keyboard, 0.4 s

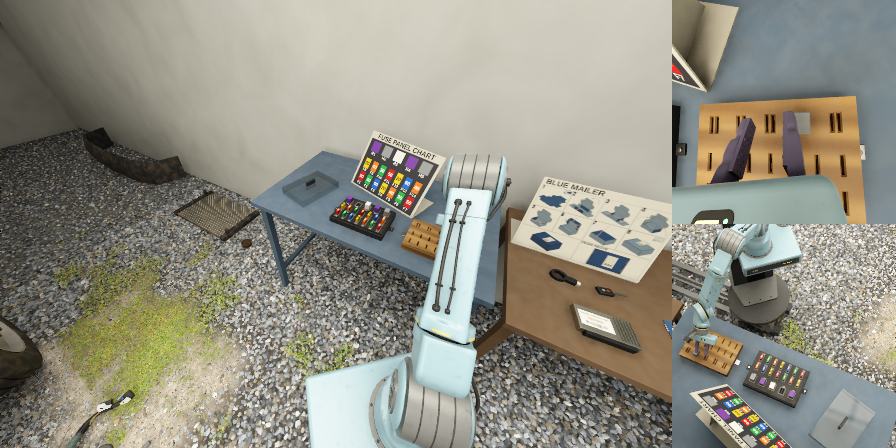R 472 617 654, 27 71 65, 92 0 -38, 34. Base. Head -12 43. Camera 713, 0 68 73, 100 0 0

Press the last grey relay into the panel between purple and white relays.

> d22 f12 s16 k1 e6
